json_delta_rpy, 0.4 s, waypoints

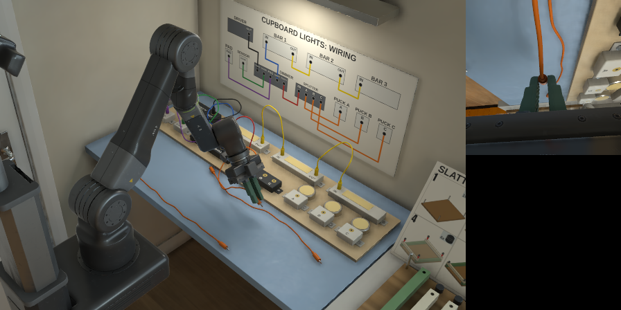R 510 -138 78, -3 -59 -81, 100 -5 1, 12. Camera -469 -955 1233, 57 54 -61, 69 -72 1

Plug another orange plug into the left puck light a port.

{"arm": {"position": {"x": 25.9, "y": -49.7, "z": 21.5}, "rotation": {"roll": 24.9, "pitch": -1.1, "yaw": -19.0}, "grip": 0.00}}
